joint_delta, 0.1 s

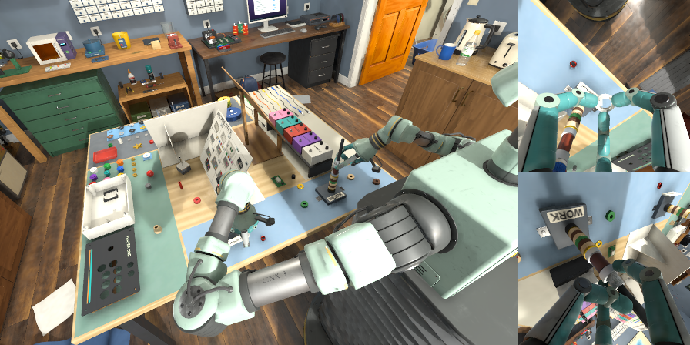R joints 43 38 -50 130 80 -91 43, 454 -61 182, 37 54 -76, 43 62 66, 33, tips 0 28 103, 21 11 148, -19 10 147. L joints 24 71 -24 125 121 -126 71, 345 401 160, 0 0 -100, -97 26 0, 23, tips 0 21 132, 16 -9 133, -17 -10 132. Torso joints 415. Base. Camera -75 504 857, 66 -27 -70, -42 -91 -5

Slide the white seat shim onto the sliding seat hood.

R500500500500500500500506t500500500i504502499m496502499 L500500500500500500500485t500495498i494502497m507504495 B500500500
